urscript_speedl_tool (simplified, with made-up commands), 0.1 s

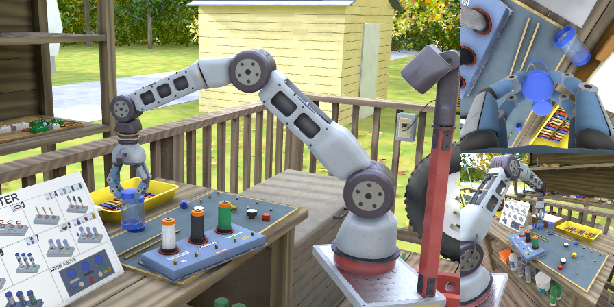R -286 505 1544, 0 100 0, -99 0 11, 36, tips 19 -25 146, 18 27 146, -18 27 146, -18 -25 146. Base. Camera 670, 0 24 97, 100 -1 0

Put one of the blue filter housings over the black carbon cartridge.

speedl(in_tool([0.026, -0.075, -0.106, -0.07, 0.02, -1.39]), a=5)
rq_move(212)
set_thumb([0.000, 0.000, 0.000])
set_index([0.000, 0.000, 0.000])
set_middle([0.000, 0.000, 0.000])
set_ring([0.000, 0.000, 0.000])
set_base([0.000, 0.000, 0.00])
